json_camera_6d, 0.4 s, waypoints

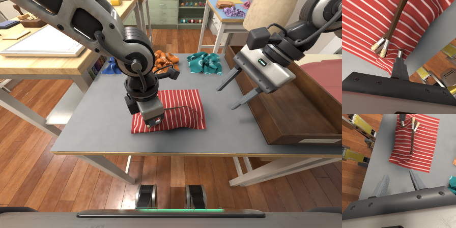R 157 -49 336, -43 55 72, -45 -82 35, 55. L -59 23 371, 1 60 80, 44 72 -54, 0. Base. Head 0 53. Camera 347, 0 -61 -80
{"right": {"position": [0.157, -0.049, 0.336], "rotation": [-0.784, 0.175, -0.595, -0.451, -0.819, 0.354], "gripper": 0.055}, "left": {"position": [-0.059, 0.023, 0.371], "rotation": [0.900, -0.353, 0.255, 0.435, 0.718, -0.543], "gripper": 0.000}, "base": [0.000, 0.000, 0.000], "head": [0.001, 0.920]}

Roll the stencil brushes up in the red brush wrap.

{"right": {"position": [0.157, -0.049, 0.336], "rotation": [-0.785, 0.175, -0.595, -0.451, -0.819, 0.354], "gripper": 0.055}, "left": {"position": [-0.060, 0.018, 0.365], "rotation": [0.911, -0.329, 0.247, 0.412, 0.724, -0.554], "gripper": 0.007}, "base": [0.000, 0.000, 0.000], "head": [0.001, 0.920]}
